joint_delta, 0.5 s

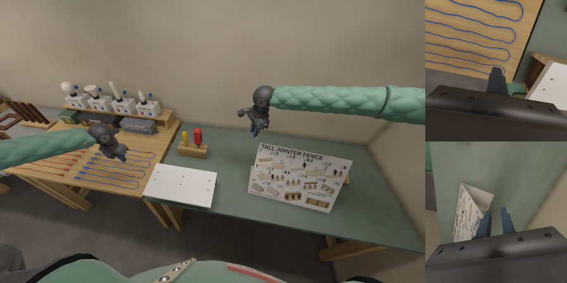R joints 88 45 -102 111 80 -77 -45, 724 -160 310, 6 -1 -100, 92 39 6, 21. L joints 54 79 -80 114 -110 65 33, 606 506 183, 9 -1 -100, -11 -99 0, 0. Torso joints 905. Base. Camera 143 8 863, 67 4 -74, 7 -100 0

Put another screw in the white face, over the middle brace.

R508604496445533511335500 L500500500499501500498500 B500500500
